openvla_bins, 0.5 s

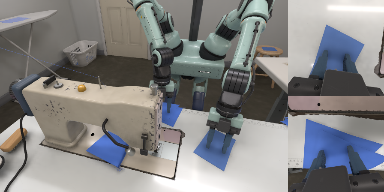R 72 55 739, 2 88 47, -100 -3 9, 54. L 242 166 576, -10 93 36, -90 -24 37, 39. Camera 492, -2 -81 -58

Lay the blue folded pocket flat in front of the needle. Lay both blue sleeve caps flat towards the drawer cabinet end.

35 120 143 130 99 108 148 119 106 161 141 98 101 105
